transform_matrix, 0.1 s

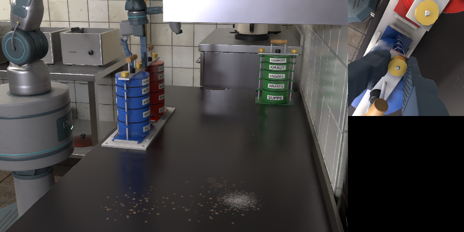R 487 -81 238, 6 1 -100, 99 16 7, 23. Base. Camera 770 -1426 505, -12 94 -32, 99 13 0
matrix: -0.158 0.985 0.064 0.487 0.987 0.158 0.011 -0.081 0.001 0.065 -0.998 0.238; gripper: 0.023
base: 0.000 0.000 0.000

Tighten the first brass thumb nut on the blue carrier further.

matrix: 0.373 0.925 0.069 0.486 0.928 -0.372 -0.024 -0.088 0.003 0.073 -0.997 0.238; gripper: 0.014
